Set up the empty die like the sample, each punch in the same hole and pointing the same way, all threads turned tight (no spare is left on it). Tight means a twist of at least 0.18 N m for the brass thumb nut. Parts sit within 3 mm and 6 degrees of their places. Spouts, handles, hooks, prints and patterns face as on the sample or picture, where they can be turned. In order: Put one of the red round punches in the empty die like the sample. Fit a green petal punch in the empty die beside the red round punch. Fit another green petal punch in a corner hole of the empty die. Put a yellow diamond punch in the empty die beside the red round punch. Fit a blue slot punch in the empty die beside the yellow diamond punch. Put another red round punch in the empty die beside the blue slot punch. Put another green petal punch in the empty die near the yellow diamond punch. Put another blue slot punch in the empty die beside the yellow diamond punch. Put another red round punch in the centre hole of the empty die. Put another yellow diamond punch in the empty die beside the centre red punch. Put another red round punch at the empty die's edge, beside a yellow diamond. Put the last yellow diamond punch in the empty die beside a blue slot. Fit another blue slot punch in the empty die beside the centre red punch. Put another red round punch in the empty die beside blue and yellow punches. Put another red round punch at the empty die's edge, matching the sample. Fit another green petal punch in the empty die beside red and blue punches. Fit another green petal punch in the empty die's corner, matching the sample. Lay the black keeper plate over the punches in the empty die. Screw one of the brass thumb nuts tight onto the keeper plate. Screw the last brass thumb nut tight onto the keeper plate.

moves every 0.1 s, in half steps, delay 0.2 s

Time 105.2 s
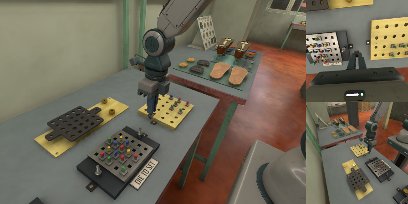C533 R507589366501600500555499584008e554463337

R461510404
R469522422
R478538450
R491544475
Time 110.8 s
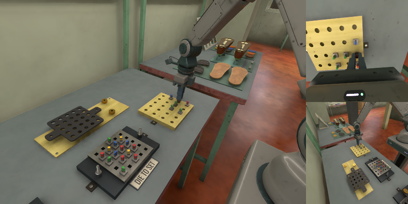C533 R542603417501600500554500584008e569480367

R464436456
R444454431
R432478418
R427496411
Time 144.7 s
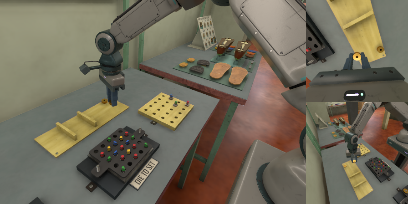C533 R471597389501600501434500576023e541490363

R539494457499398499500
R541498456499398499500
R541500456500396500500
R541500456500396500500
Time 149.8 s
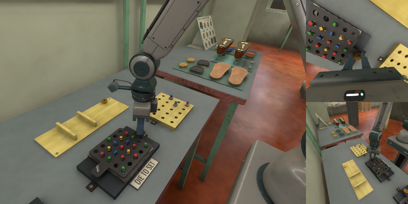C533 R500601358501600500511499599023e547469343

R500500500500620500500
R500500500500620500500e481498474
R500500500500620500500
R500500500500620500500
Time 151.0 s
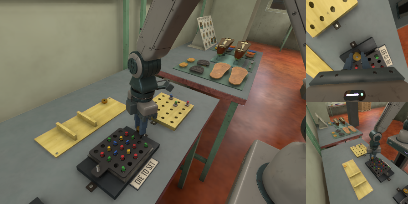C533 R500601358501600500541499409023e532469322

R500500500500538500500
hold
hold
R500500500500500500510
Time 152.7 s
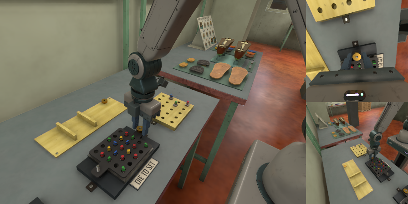C533 R500601357501600500583499444033e534468326

R500500500500380500500
R500500500499380499500
R500500500499380499500
R500500500500380500500
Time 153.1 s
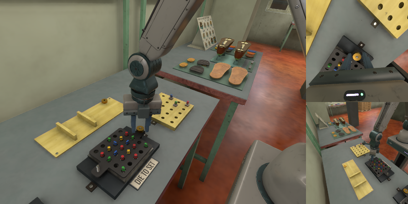C533 R500601358501600501596499528033e540468333

R501500499500382500500
R501500499500382500500
R500500500500380500500
R501500501500380500500
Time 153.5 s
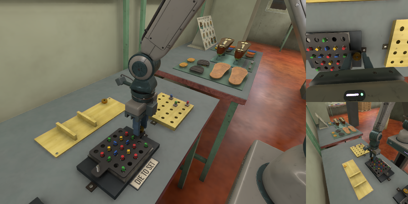C533 R500601358501600500540499591033e544469340

R501500501500380500500
R500500500500380500500
R500500500500380500500
R500500500500380500500
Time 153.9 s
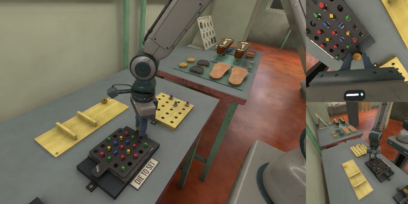C533 R500601358501600501456500590033e549471348

R500500500500380500500
R500500500500382500500
R500500500500382500500e530526544
R500500500500380500500
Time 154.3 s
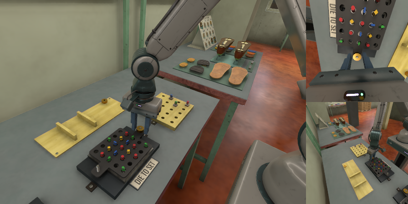C533 R500601358501600500403501523033e555474356

R500500500500380500500
R500500500500380500500
R500500500500384500500
R500500500500404500500
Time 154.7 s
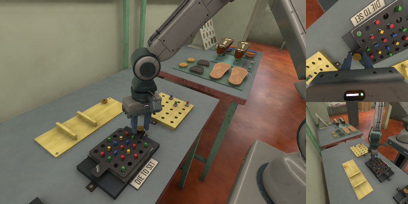C533 R500601358501600501419501441033e561480364

R500500500500430500500
R500500500500462500500
hold
hold
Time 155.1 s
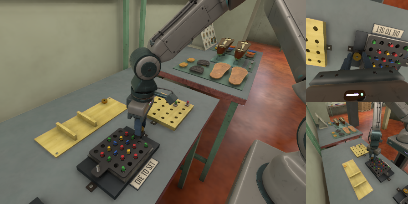C533 R500601358501600501476501403033e565485370

R500500500500500500500
hold
R500500500500500500467
hold
hold
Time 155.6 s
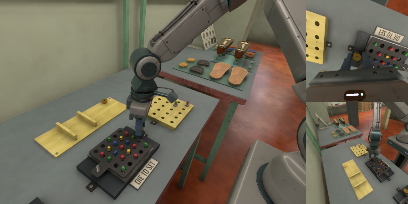C533 R500602358501600501482501402033e565485371

hold
R500500500500504500500
R500500500500524500500
R500500500500550500500e494490489
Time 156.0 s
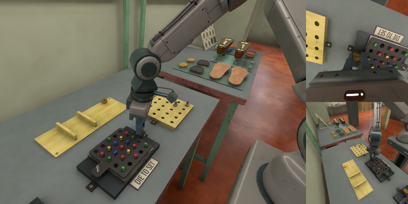C533 R500602358501600501482501402023e565485371

R500500500500582500500
R500500500500606500500
R500500500500618500500
R500500500500620500500
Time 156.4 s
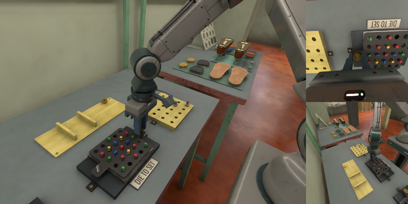C533 R500602358501600500441501419023e563483368

R500500500500620500500
R500500500500620500500
R500500500500620500500
R500500500500620500500e476482467
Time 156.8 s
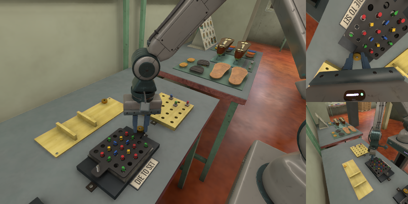C533 R500602358501600500400501493023e558477360

R500500500500620500500
R500500500500620500500
R500500500500620500500
R500500500500620500500
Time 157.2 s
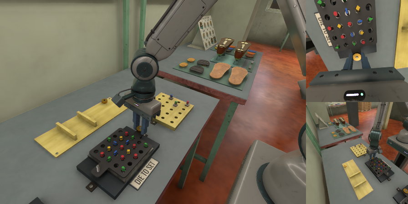C533 R500601358501600500430500572023e552473352

R500500500500620500500
R501500499500620500500
R501500499500620500500
R501500499500620500500
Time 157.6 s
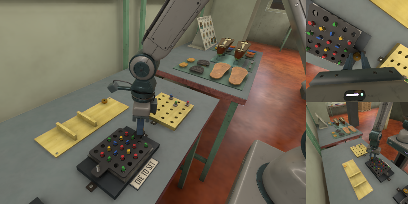C533 R500601358501600500511499599023e547470344

R501500499500620500500
R501500499500614500500
R500500500500588500500
R500500500500558500500
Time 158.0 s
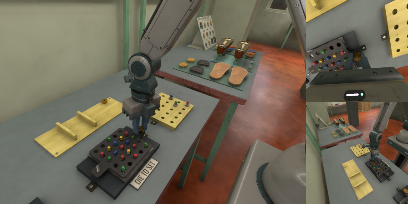C533 R500601358501600500583499556023e541468336

R500500500500542500500
R500500500500538500500
R500500500500538500500
R500500500500544500500
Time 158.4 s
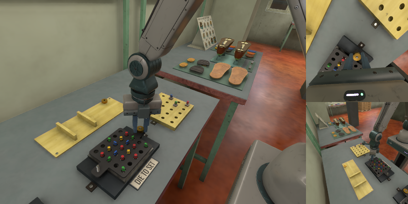C533 R500601358501600500599499516023e538468332

R501500499500572500500e492500488
R501500499499602501500
R501500499499616501500
R501500499500620500500
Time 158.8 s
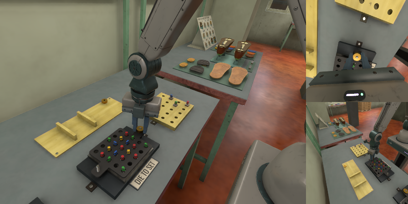C533 R500601358501600500596499472023e537468329

R500500500500620500500
R500500500500616500500
R500500500500596500500
R500500500500570500500
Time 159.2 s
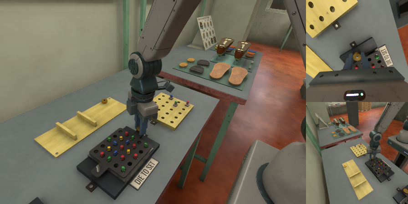C533 R500601358500600500541500409023e532469323

R500500500500538500500
hold
hold
R500500500500500500510
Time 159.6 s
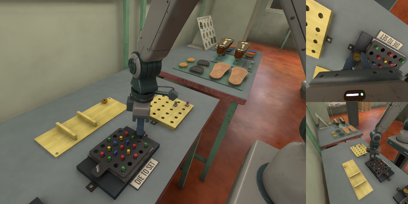C533 R500601358500600500498500400023e529470318

hold
R500500500500494500500
R500500500500474500500
R500500500500450500500
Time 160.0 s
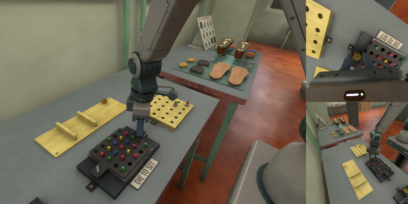C533 R500601358500600500499500400033e529470318

R501500501500420500500
R500500500500394500500
R500500500500382500500
R500498500500380500500
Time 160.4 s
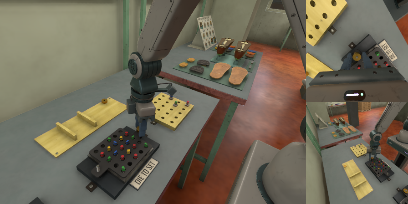C533 R500601358500600500542500409033e531469321

R500498500500380500500
R500500500500380500500
R501500501500380500500
R501500501500380500500
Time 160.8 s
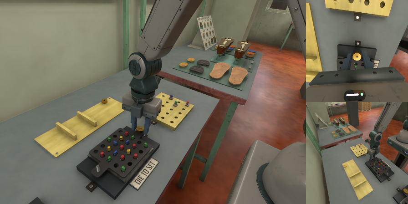C533 R500601358501600500596499474033e535468328

R500500500500380500500e526502540
R500502500500382500500
R500500500500382500500
R501500499500380500500
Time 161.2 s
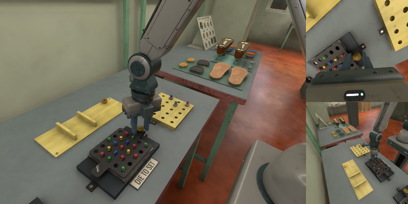C533 R500601358501600500582499557033e540468335

R501500499500380500500
R500500500500380500500
R500500500500380500500
R500500500500380500500
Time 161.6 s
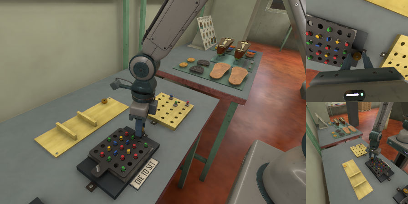C533 R500602358501600500509500600033e545469342

R500500500500382500500
R500500500500382500500
R500500500500380500500
R500500500500380500500
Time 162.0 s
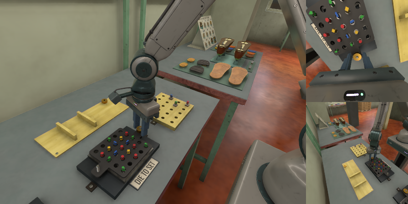C533 R500602358501600500430501571033e551472350

R500500500500380500500e530524544
R501500501500380500500
R501500501500380500500
R500500500500380500500
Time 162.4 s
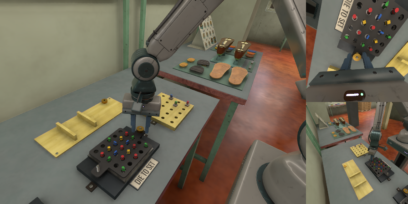C533 R500602358501600500400501492033e556476359

R499500499500380500500
R500500500500384500500
R500500500500404500500
R500500500500430500500
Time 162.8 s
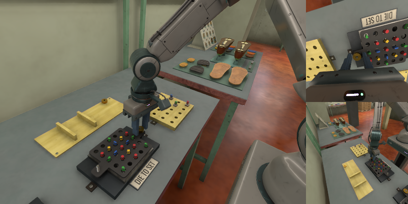C533 R500602358501600501442501418033e562482367

R500500500499462501500
hold
hold
hold
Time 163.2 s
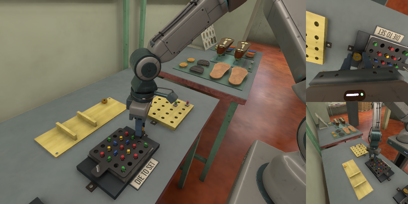C533 R500602358501600500482501402033e565486371

R500500500500500500467
hold
R500500500
hold
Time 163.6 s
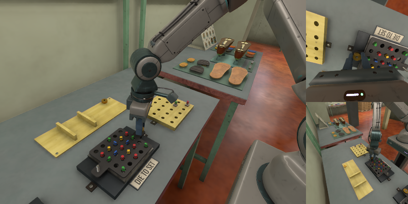C533 R500602358501600500482500402024e565486371

R500500500501514499500
R500500500500536500500e494494492
R500500500500566500500
R500500500500596500500
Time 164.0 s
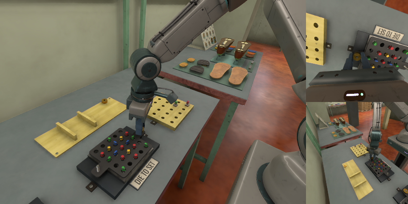C533 R500602358501600500475501403023e565485371

R500500500500614500500
R500500500500618500500
R500500500500620500500e476474464
R500500500500620500500
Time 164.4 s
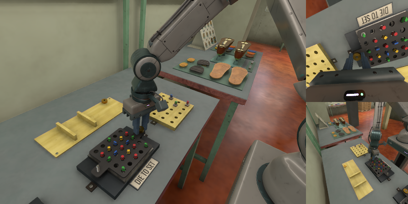C533 R500602358501600500418501442023e561481365

R500500500500620500500
R500500500500620500500
R500500500499620499500
R500500500499620499500
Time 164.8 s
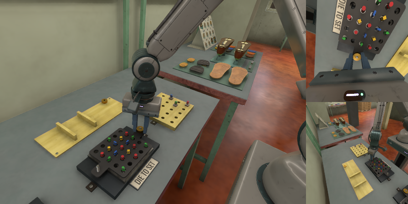C533 R500602358501600501403500525023e556475357

R500500500500620500500
R500500500500620500500
R501500499500620500500
R501500499500620500500
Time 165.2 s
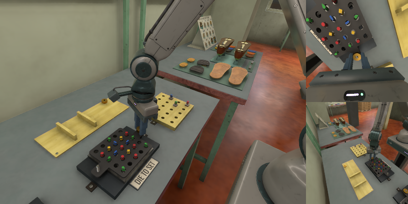C533 R500602358501600500457500590023e550472349

R501500499499620499500e478494471
R501500499499620499500
R501500499499620499500
R501500499500620500500
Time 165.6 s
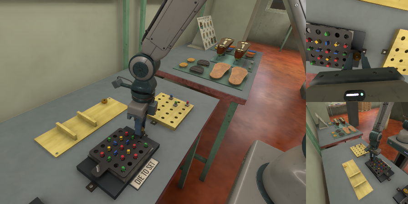C533 R500602358501600500542499591023e545469341

R501500499500620500500
R501500499500620500500
R501500499500620500500
R501500499500618500500
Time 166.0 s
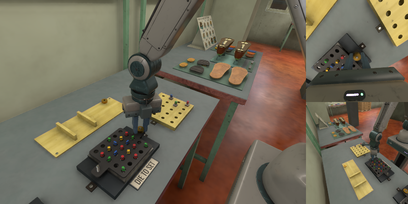C533 R500602358501600500597499526023e540468334

R501500499500618500500
R501500499500620500500e481504474
R501500499500620500500
R500500500499620501500
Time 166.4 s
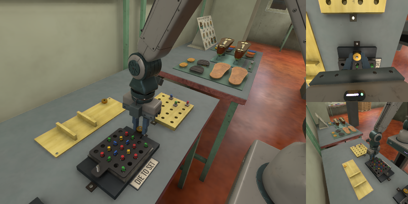C533 R500602358501600500582499443023e534469327

R500500500500606500500
R500500500500584500500
R500500500500554500500
R500500500500524500500
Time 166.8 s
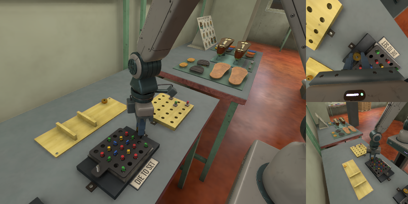C533 R500602358501600500516500401023e530470321

hold
hold
R500500500500498500510
hold
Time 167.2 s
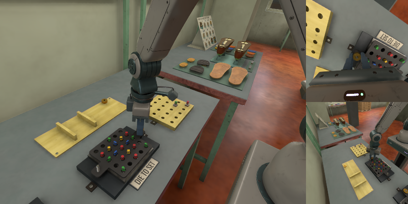C533 R500602358500600500498500400023e529470318

R500500500500500500500
hold
R500500500500496500500
R500500500500476500500
R500500500500452500500
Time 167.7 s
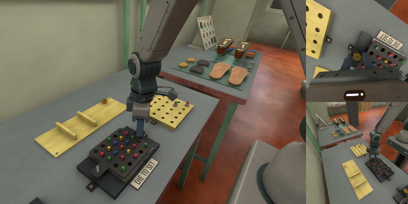C533 R500602358500600500499500400033e529470318

R501500501500422500500
R501500501500400500500
R500500500500388500500
R500500500500384500500
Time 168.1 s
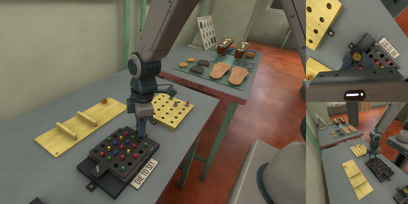C533 R500602358501600500531500405033e531469321

R500500500500384500500
R500500500500384500500
R500500500500384500500
R500500500500386500500
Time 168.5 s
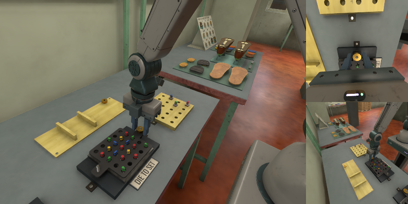C533 R500602358501600500591499459033e535469328

R500500500500386500500
R501500499499384499500
R501500499499384499500
R500500500500384500500e528506540
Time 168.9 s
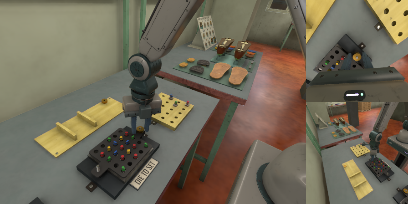C533 R500602358501600501591499540033e540469334

R500500500500386500500
R501500501500386500500
R500500500500386500500
R500500500500384500500
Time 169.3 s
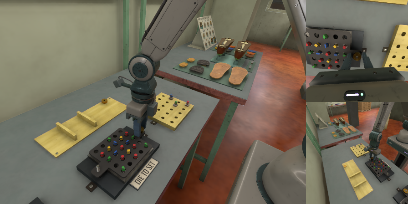C533 R500602358501600500530499595033e545470342

R500500500500384500500
R500500500500384500500
R500500500500386500500
R500500500500390500500
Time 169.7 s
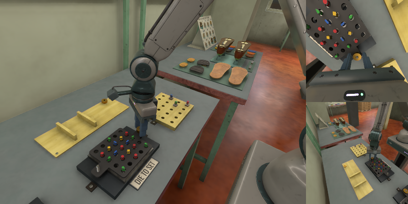C533 R500602358501600501449500586033e550472349

R500500500500408500500
R500500500500432500500
R500500500500464500500
R500500500500488500500
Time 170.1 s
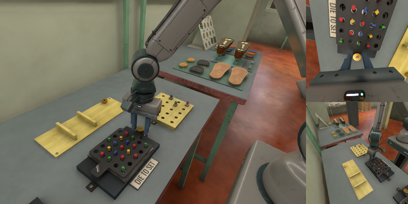C533 R500602358501600501404501526033e555475356

hold
hold
R500500500500500500467
hold
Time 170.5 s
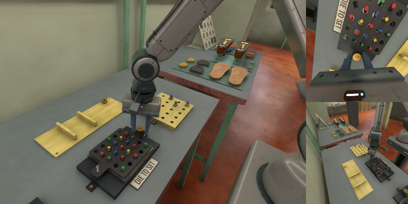C533 R500602358501600501401501510033e556476358

hold
hold
R500500500500514500500
R500500500500536500500
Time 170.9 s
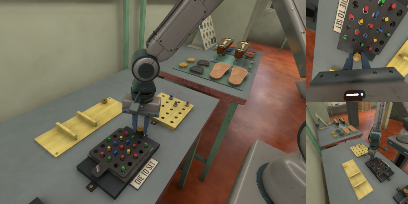C533 R500602358501600501400501510023e556476358

R500500500500564500500
R500500500500592500500
R500500500500610500500
R500500500500616500500
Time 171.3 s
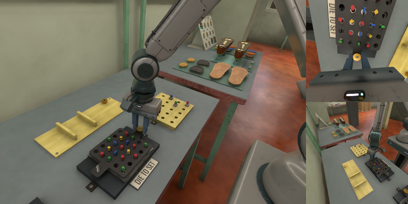C533 R500602358501600501409501542023e554474355

R500500500500600500500e483490474
R500500500500570500500
R500500500500548500500
R500500500500540500500
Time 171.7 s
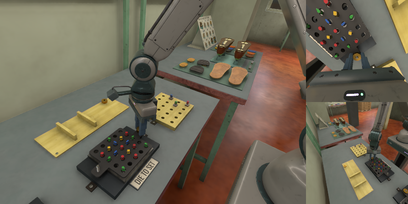C533 R500602358501600500463500593023e549472348

R500500500500538500500
R500500500500538500500
R500500500500554500500
R501500499500584500500
